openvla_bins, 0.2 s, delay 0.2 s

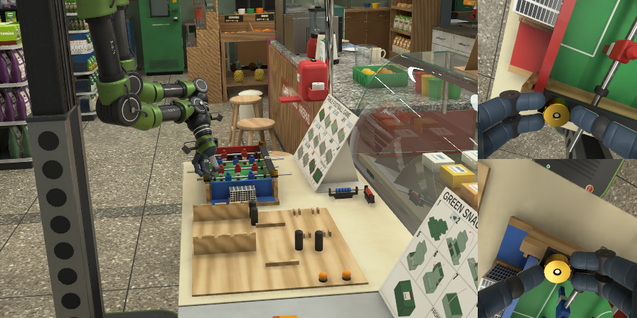R -108 64 2007, 3 95 31, -58 -24 78, 23, tips 0 -20 129, 12 20 131, -12 20 131. L -137 -45 2348, 4 95 31, 33 28 -90, 23, tips 0 21 130, 12 -20 131, -12 -19 131. Base. Camera 1559, -4 -95 -31

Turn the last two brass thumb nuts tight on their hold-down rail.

128 128 128 125 44 100 49 128 127 128 128 128 128 128 128 128 128 128 128 125 43 101 50 128 129 128 128 128 128 128 128 128 128 128 128
